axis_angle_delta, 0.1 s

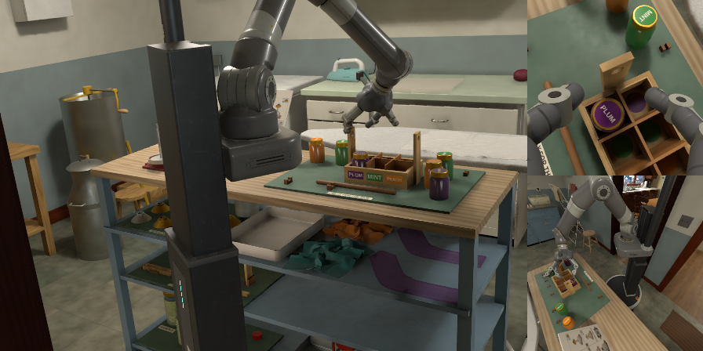R 540 276 190, -4 65 -76, 100 9 2, 61, tips 0 -43 176, 30 122 160, 0 41 177, -30 123 159. Base. Camera -437 -1302 645, 35 88 -31, 92 -40 -8

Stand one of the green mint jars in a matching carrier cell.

position: 0.7 3.7 2.4; rotation: -0.48 -0.05 -0.88 8.0; gripper: 6.2; thumb: 0.0 -0.1 0.0; index: 0.0 0.3 -0.3; middle: 0.0 0.0 0.0; ring: 0.0 0.2 -0.2
base: 0.0 0.0 0.0
